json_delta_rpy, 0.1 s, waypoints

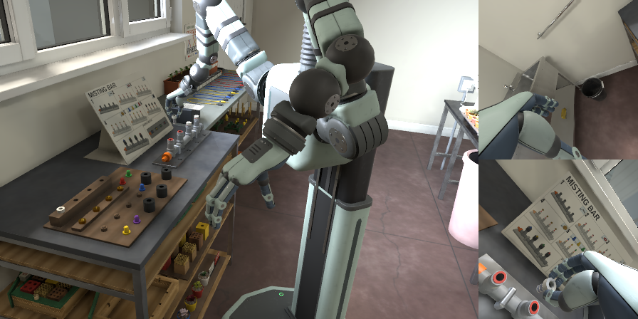R 243 -588 170, 1 -1 -100, 70 -72 2, 14, tips 12 26 104, 20 53 105, 5 51 105, -9 36 47. L 407 352 345, 0 0 -100, -100 0 0, 81, tips 13 10 103, 18 -89 104, 3 -89 105, -11 -90 102. Base. Camera 631 789 662, -40 -81 -43, -91 42 5

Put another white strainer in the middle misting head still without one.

{"right": {"position": {"x": -20.9, "y": -15.6, "z": -10.1}, "rotation": {"roll": -0.4, "pitch": 0.4, "yaw": -2.5}, "grip": 0.01, "thumb": {"thumb_x": 1.4, "thumb_y": 8.6, "thumb_z": -2.3}, "index": {"index_x": -0.6, "index_y": -5.1, "index_z": -1.3}, "middle": {"middle_x": 0.5, "middle_y": -1.7, "middle_z": -0.7}, "ring": {"ring_x": 0.0, "ring_y": 0.0, "ring_z": -0.1}}, "left": {"position": {"x": 0.5, "y": 0.8, "z": -0.5}}, "base": {"forward": 0.3, "left": 0.0, "turn_left": 0.1}}
